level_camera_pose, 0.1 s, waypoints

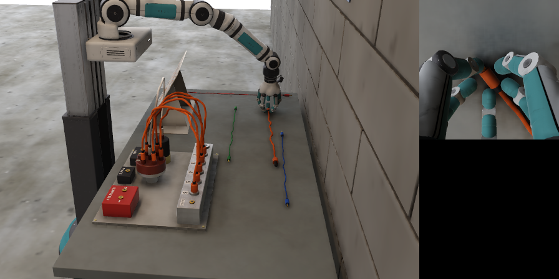R 291 823 2120, 1 99 16, -7 16 -98, 31, tips 0 -24 146, 22 -7 146, 14 19 147, -14 19 147, -22 -7 147. Base. Camera 832, 0 42 91, 100 0 0
R573706780501599516493516402031t500500500i500500500m500500500r500500500l500500500 B500500500

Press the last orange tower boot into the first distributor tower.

R573707780501599516493516402032
